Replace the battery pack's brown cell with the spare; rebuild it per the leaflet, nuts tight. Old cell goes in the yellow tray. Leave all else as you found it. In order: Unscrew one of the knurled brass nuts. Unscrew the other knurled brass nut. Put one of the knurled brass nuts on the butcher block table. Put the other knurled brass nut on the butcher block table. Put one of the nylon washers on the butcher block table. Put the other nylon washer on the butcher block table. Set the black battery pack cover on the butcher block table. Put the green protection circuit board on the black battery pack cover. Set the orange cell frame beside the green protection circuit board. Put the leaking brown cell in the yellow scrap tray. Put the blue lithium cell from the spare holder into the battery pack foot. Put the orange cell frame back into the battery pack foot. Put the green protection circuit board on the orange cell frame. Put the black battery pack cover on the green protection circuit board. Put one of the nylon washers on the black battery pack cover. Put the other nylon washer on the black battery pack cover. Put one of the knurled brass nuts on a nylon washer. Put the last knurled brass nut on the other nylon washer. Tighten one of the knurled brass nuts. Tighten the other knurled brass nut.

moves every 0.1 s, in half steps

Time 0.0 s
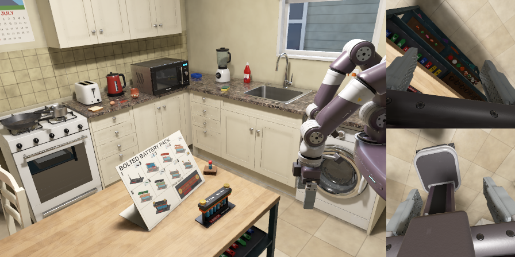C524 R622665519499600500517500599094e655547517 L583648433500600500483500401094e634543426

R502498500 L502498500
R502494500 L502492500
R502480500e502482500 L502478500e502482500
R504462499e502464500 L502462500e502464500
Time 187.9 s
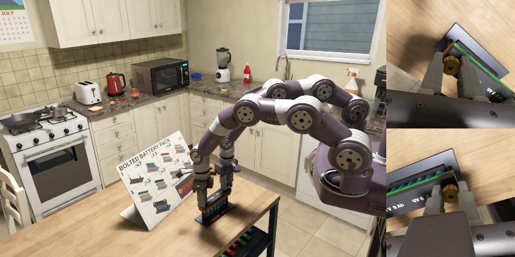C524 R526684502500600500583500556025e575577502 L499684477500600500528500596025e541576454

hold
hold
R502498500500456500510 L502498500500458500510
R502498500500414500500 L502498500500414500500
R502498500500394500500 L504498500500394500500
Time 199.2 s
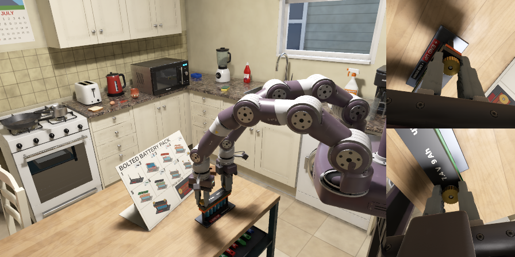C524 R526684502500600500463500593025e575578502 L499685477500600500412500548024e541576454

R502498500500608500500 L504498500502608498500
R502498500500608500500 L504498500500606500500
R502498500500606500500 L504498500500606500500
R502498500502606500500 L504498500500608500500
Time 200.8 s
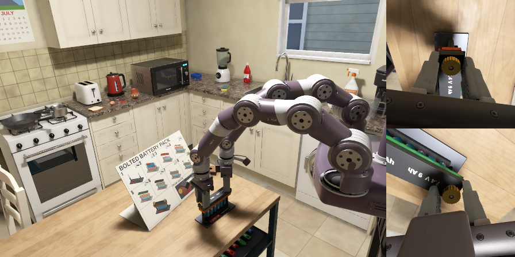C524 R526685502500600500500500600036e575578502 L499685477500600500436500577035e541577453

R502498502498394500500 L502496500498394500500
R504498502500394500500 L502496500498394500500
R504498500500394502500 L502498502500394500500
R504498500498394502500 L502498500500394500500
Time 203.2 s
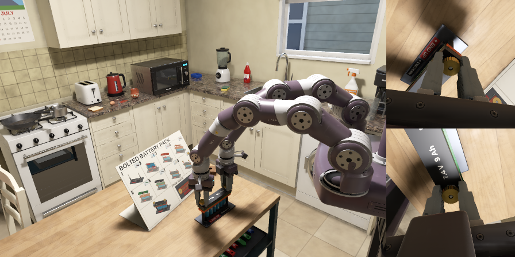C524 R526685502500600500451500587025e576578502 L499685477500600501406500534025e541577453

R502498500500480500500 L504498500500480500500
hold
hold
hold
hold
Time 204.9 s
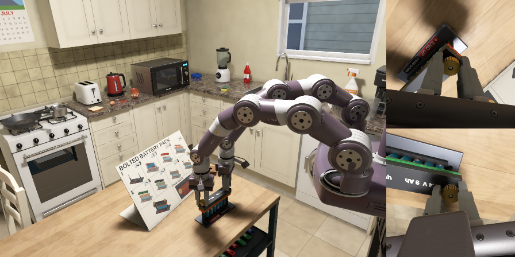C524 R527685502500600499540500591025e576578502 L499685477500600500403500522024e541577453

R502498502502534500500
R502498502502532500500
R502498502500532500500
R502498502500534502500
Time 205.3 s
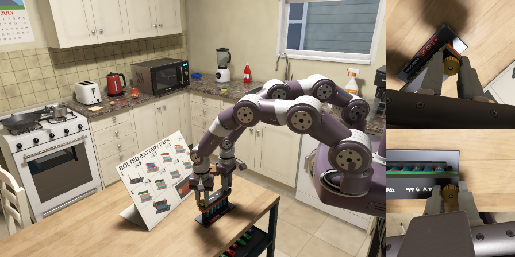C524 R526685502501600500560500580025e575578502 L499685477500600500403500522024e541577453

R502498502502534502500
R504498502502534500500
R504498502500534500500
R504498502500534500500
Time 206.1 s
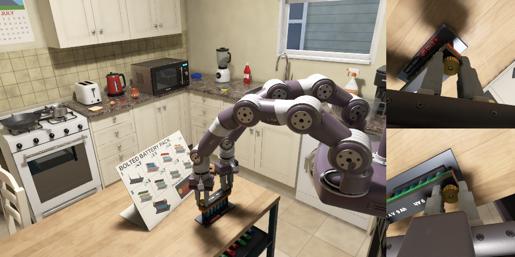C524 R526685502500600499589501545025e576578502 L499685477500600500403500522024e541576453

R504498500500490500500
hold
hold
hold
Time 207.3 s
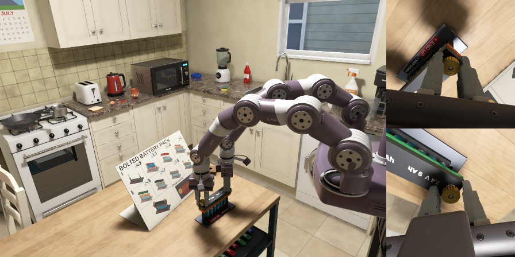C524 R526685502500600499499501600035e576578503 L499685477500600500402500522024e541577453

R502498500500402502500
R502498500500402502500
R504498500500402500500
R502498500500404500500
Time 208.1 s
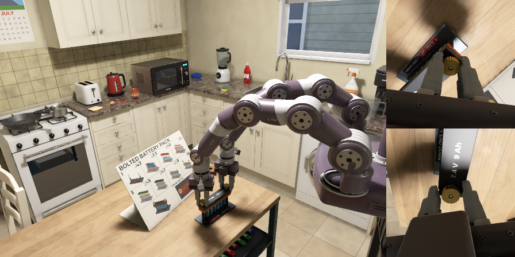C524 R526685502500600500412500548035e576578502 L499685477500600500402500522024e541577453

R502498500500500500482
hold
hold
hold
R502498500500506500500 L502498500500504500500
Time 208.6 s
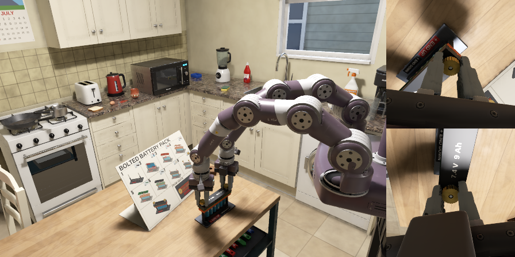C524 R526685502500600500412500548025e576578502 L499685477500600500402500522024e541577453

R502498500500528500500 L502498500500528500500
R502498500500554500490 L504498500500554500500
R502498500500568500500 L504498500500570500500
R500498502500572500500 L506498500500572500500
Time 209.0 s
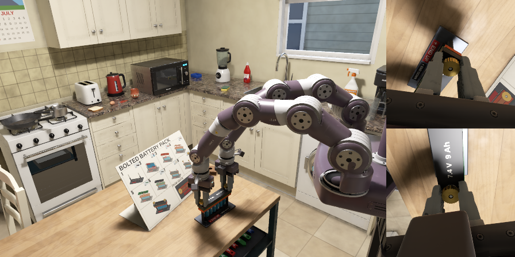C524 R527685502500600499431501572026e576578502 L498685477499600501414499550025e541577453

R500498502500572500500 L506498500500572500500
R500498502502570500500 L506498498498572500500
R502498502502570500500 L506498498498572500500
R502498502500568502500 L508498498500568500500
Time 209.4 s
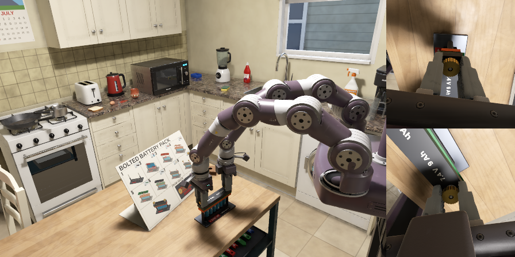C524 R526685502500600500473500596025e576578502 L498685477499600500448499586025e541577454

R502498502500546502500 L508498498500544498500
hold
hold
L506498498498502500500
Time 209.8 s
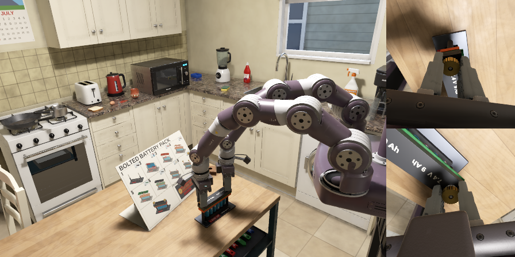C524 R527685502500600499492500600025e576578502 L499685477500600501465499594025e541577453

hold
hold
L502498500500500500500
hold
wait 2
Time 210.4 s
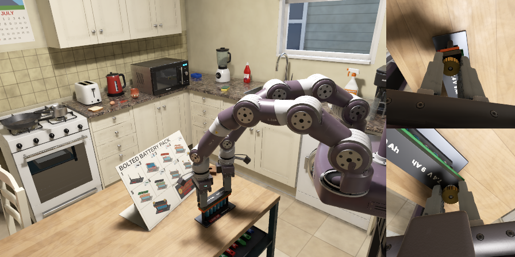C524 R527685502500600499492500600025e576578502 L499685477499600500466499594024e541577454

R502498502500502500512 L502498500500500500512
hold
hold
hold
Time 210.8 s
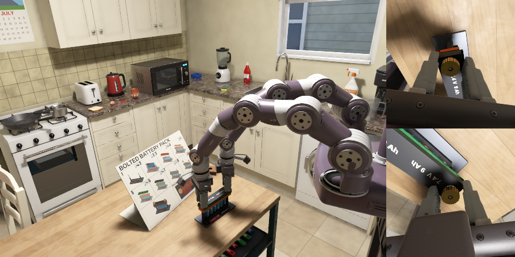C524 R526685502500600499493501600037e576578502 L498685477499600500466499594036e541577454

R502498500
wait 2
R504472500 L504472498
R506444502 L506444494500502500500
R522422509 L509422476
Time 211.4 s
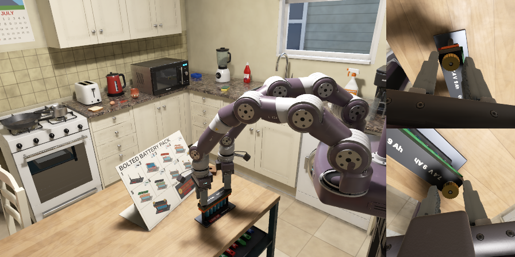C524 R526679502500600499493501600037e577573502 L499679476499600501466499594036e542572453

R543418519 L511418458
R547432521 L511432454
R539452519 L509452462
R522476511 L505476478
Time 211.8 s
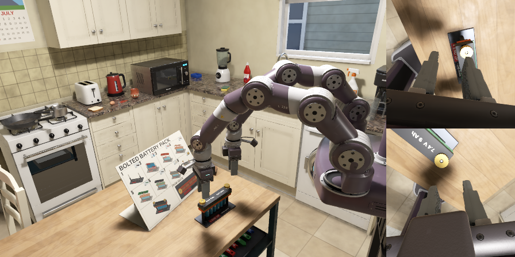C524 R535665506499600499493500600037e584559505 L501666468499600501466499594036e546560446

R508492506 L502490492
hold
hold
hold
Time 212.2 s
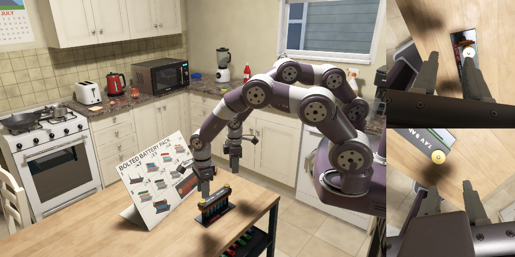C524 R535665507500600499493501600037e585558505 L500665467500600500466499594036e546559445

L504498500
hold
hold
hold
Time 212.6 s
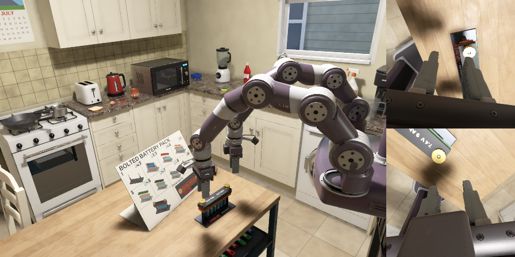C524 R535665507500600500493500600037e585558505 L500665467500600500466499594036e546559446

hold
hold
hold
hold
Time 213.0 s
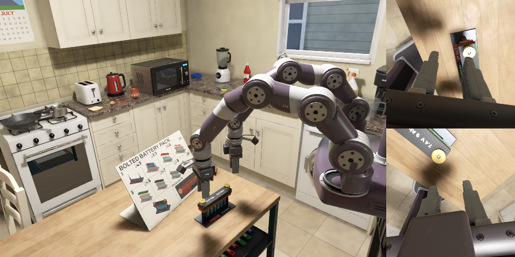C524 R535665507500600500493500600037e585558505 L500665467500600500466499594036e546559446

hold
hold
hold
hold
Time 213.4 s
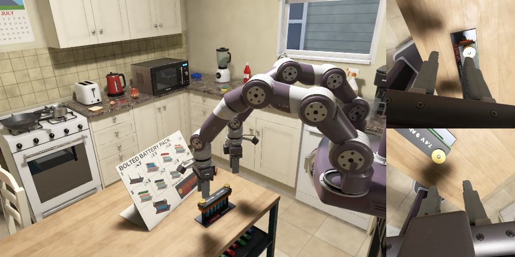C524 R535665507500600500493500600037e585558505 L500665467500600500466499594036e546559446

done
